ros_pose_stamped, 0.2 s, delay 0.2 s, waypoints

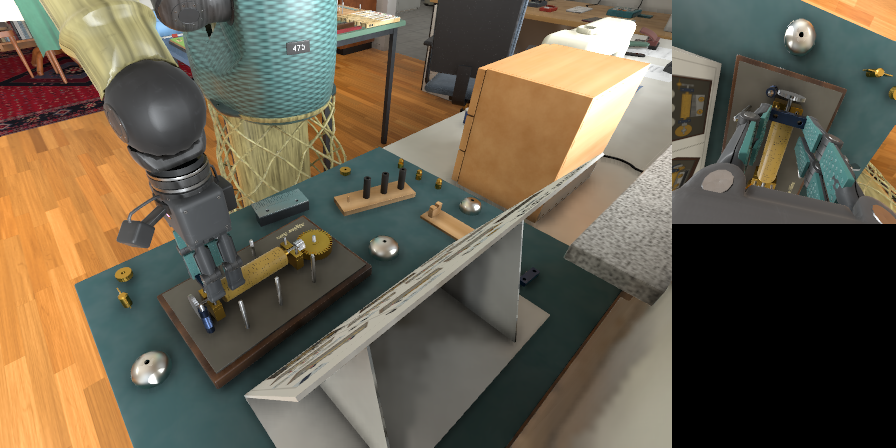R 697 -352 98, 1 1 -100, -97 -25 -1, 43. Base. Camera 1069 -358 470, -67 35 -65, 47 88 -1
pose: {position: {x: 0.6971, y: -0.3518, z: 0.0983}, orientation: {x: -0.790, y: 0.613, z: -0.001, w: 0.004}}
gripper: {position: 0.0432}
base: {forward: 0.0000, left: 0.0000, turn_left: 0.000}

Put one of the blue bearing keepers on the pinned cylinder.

pose: {position: {x: 0.6975, y: -0.3533, z: 0.0937}, orientation: {x: -0.792, y: 0.610, z: 0.000, w: 0.004}}
gripper: {position: 0.0344}
base: {forward: -0.0001, left: 0.0000, turn_left: 0.000}
